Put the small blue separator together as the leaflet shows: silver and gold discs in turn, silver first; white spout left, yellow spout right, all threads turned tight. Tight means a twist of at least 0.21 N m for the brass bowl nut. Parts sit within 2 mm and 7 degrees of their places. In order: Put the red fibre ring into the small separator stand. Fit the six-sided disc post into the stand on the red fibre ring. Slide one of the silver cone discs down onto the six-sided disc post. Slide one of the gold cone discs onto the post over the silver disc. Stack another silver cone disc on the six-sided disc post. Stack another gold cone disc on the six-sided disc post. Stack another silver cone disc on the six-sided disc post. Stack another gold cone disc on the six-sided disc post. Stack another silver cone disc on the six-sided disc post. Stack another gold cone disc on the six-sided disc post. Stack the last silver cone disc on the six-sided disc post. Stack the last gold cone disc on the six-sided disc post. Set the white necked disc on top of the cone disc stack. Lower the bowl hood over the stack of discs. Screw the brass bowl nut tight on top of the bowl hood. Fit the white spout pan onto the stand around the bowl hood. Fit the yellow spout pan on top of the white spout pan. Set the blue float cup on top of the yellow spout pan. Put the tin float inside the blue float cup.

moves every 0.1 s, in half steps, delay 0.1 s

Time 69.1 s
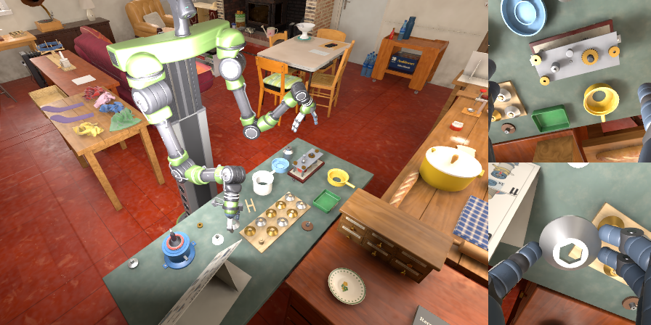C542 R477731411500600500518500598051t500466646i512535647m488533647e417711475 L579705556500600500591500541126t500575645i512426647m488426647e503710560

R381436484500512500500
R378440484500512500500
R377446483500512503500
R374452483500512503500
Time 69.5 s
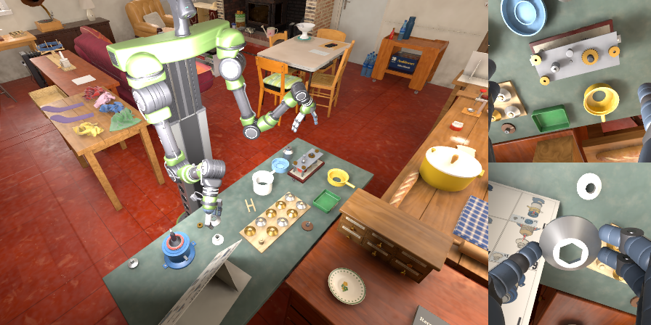C542 R457720408501600500525500597051t500466646i512535647m488533647e411712476 L579705556500600500591500541126t500575645i512426647m488426647e503710560

R371462483500512503500
R368470483500512500500
R368488483500512500500
R373510485500512500500
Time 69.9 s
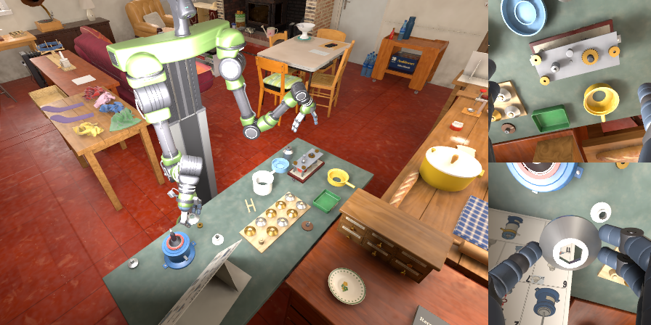C542 R436713405500600500532500595051t500466646i512535647m488533647e407713477 L579705556500600500591500541126t500575645i512426647m488426647e503710560

R391546486500512503500
R415578490500512503500
R448600494499510501500
R473606499
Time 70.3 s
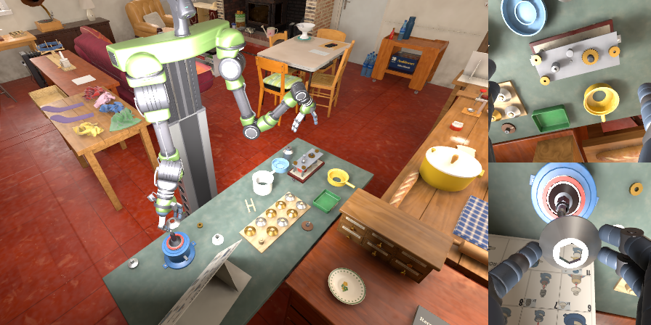C542 R419716403501600500538499593051t500466646i512535647m488533647e402714484 L579705556500600500591500541126t500575645i512426647m488426647e503710560

R490592502
R497572503499502501500
R499542501
hold
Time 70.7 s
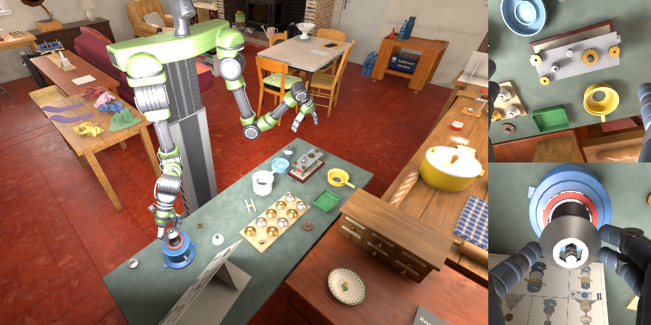C542 R414733402500600500541500591051t500466646i512535647m488533647e399713494 L579705556500600500591500541126t500575645i512426647m488426647e503710560

hold
hold
hold
R499502501501498499500
R499506501
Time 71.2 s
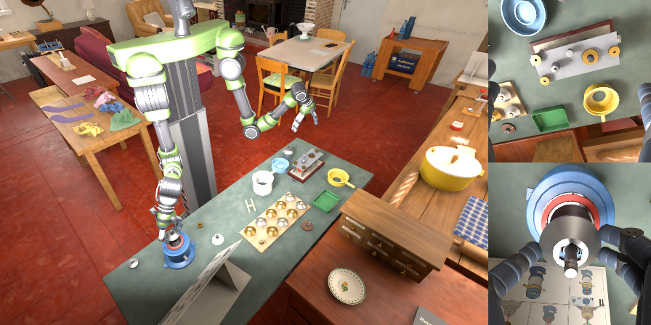C542 R414737402500600500541500591051t500466646i512535647m488533647e398713495 L579705556500600500591500541126t500575645i512426647m488426647e503710560

R499510501503498497500
R499508501501498499500
R499506501501494499500
R499504501500490500500
